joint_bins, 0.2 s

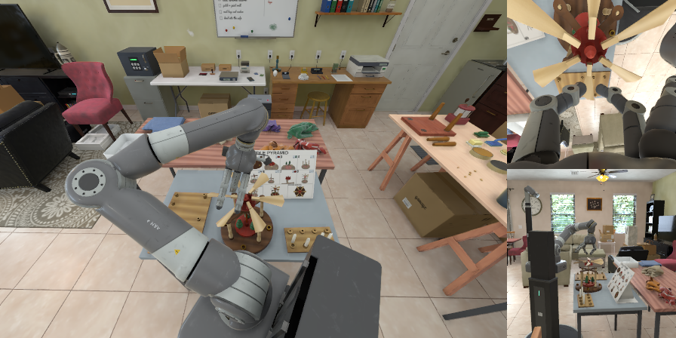R joints -9 66 -117 125 2 143 67, 264 -272 343, 18 18 -97, -41 91 9, 16, tips 0 -21 176, 30 124 157, 0 18 178, -30 124 158. Torso joints 750. Base. Head -61 44. Camera -20 85 863, 35 -62 -70, -87 -49 0

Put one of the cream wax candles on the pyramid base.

128 128 128 128 128 128 128 28 128 128 128 128 128 128 128 129 129 128 129 127 128 127 128 128 128 128
